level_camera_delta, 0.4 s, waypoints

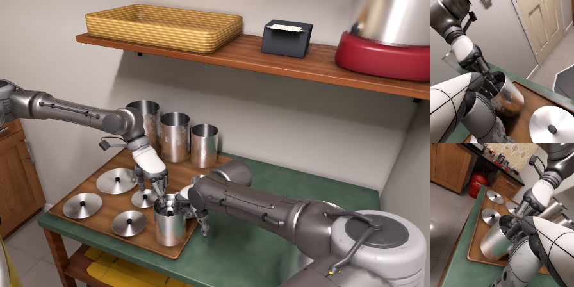R -39 622 591, 0 100 0, -75 0 66, 57, tips 10 1 134, 17 101 135, 7 47 80, -11 43 72. L -160 623 699, 0 100 -1, -75 1 66, 56, tips 10 -1 134, 16 -101 135, 6 -47 80, -11 -43 71. Base. Camera 733, 3 52 85, 100 -5 0

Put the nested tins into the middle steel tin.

R502501499500500500487t500496500i501476502m500501500r499500500 L498500502501500500486t499503500i501522502m500500499r500500500 B500500500
